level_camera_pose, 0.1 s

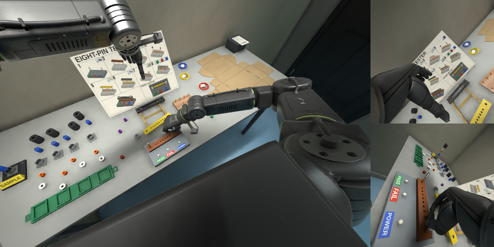R -67 570 290, -7 100 -2, -100 -7 -3, 0, tips 14 32 90, 16 45 92, 6 38 53, -8 35 47, -18 35 43. L -165 315 420, 0 100 0, 40 0 -91, 81, tips 13 10 103, 18 -89 104, 3 -90 105, -11 -90 102, -24 -88 86. Base. Camera 1435, 0 86 51, 100 0 0
R483642322493600498400493497000t500500500i500500500m500500500r500500500l500500500 L459579355500600500540500409081t500500500i500500500m500500500r500500500l500500500 B500500500

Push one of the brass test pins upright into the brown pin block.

R483643323t501504498i501495498
